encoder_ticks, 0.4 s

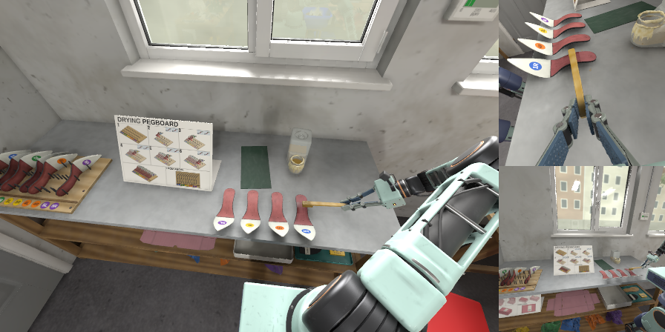R joints 48 71 7 72 27 76 29, 454 -201 50, -1 75 -66, 100 3 2, 13. Torso joints 409. Base. Head 6 49. Camera -3 142 763, 66 7 -75, 10 -99 0
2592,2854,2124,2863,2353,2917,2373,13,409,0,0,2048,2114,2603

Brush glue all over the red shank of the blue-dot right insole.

2553,2869,2109,2824,2347,2950,2441,9,409,0,0,2048,2112,2602
